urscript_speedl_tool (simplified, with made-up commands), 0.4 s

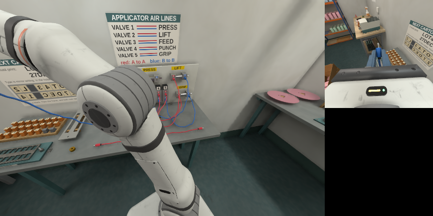R -605 54 297, -93 35 11, 11 0 99, 15. Base. Head -29 37. Camera 601, 0 60 80, 100 0 0

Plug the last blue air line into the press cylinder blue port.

speedl(in_tool([0.011, -0.023, 0.018, -0.01, 0.04, 0.00]), a=5)
rq_move(254)
set_base([0.000, 0.000, 0.000])
set_head([0.00, 0.00])
